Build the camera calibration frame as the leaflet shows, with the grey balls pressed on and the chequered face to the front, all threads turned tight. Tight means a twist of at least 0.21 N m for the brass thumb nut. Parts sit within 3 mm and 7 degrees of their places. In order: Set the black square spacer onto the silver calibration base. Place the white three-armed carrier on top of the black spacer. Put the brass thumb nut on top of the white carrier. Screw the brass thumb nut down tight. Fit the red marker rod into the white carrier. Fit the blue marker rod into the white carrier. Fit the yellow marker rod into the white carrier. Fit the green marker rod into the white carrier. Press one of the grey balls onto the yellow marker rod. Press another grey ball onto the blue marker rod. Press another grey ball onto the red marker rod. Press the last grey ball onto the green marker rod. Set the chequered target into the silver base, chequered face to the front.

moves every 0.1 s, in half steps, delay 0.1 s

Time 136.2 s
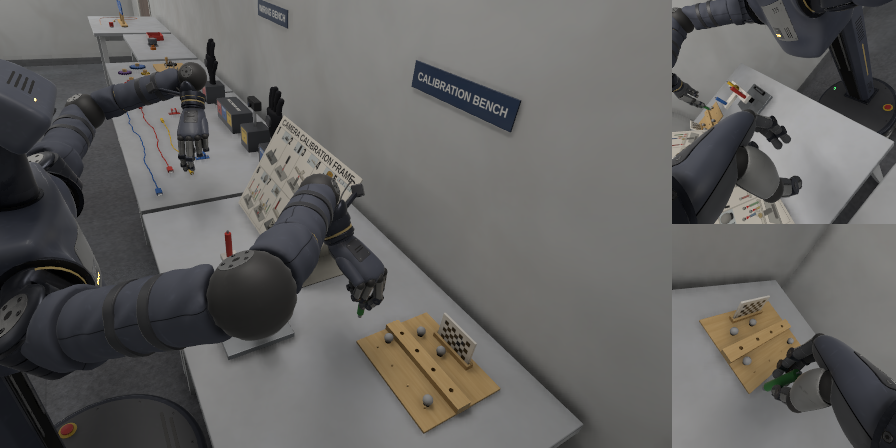C534 R519637397500600500580500440005t515537625i524558625m506556626r490542556l478542551e485578333 L412628507500600500484500599046t515484625i524423625m506423625r490459566l479461560e339606526

R404472485498512501500t501514495e482470489
R404474485500510500500e472454496
R404476487501510502500e461438501
R404480487499510502500e459440504
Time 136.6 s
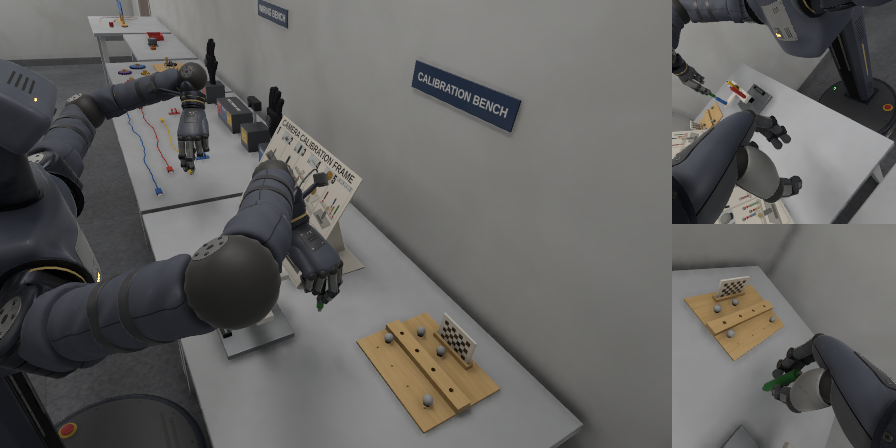C534 R499632394501600501575500434005t515537625i524558625m507556626r490543556l478542551e479569332 L412628507500600500484500599046t515484625i524423625m506423625r490459566l479461560e339606526

R412484486499510502500e462450507
R423490487499508502500e462454507
R438496489499506502500e469464507
R452500491501506502500e481478508
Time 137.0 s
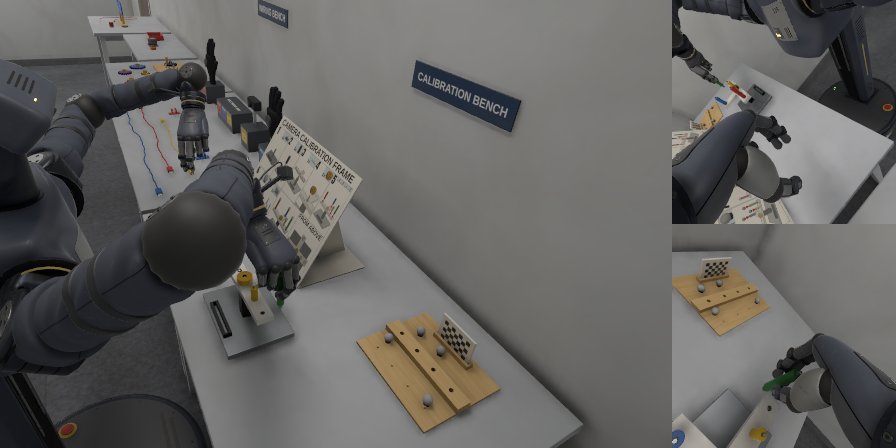C534 R483629391501600500571499430005t515537625i524558625m507556626r490543556l478542551e471559333 L412628507500600500484500599046t515484625i524423625m506423625r490459566l479461560e339606526

R470506496501504502500
R485508498
R494506500
hold
